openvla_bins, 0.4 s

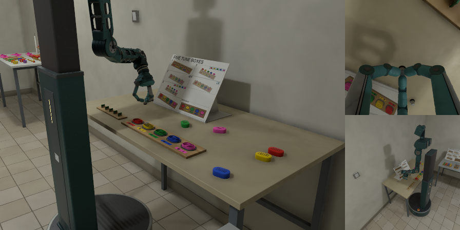R -144 -69 1600, -1 95 32, -62 -26 74, 9, tips 0 -14 136, 11 7 137, -11 6 136. Base. Camera 495, 0 -95 -32

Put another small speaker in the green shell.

152 131 60 126 144 139 0 128 128 128 128 128 128 128 128 128 128 128 128
